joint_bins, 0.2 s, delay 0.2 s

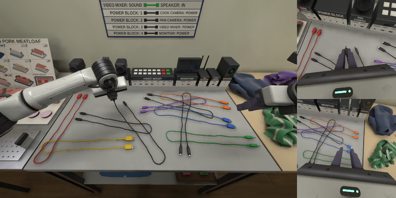R joints 24 72 -9 129 -113 91 40, 450 -360 169, 50 0 -87, -1 -100 0, 30. L joints 70 33 -72 99 -136 95 82, 579 191 85, 46 20 -87, 39 -92 0, 11. Torso joints 393. Base. Head 1 45. Camera 151 1 505, 71 2 -71, 2 -100 0

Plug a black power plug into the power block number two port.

128 128 128 128 128 128 128 60 128 146 134 111 143 100 78 1 128 128 128 128 128 128
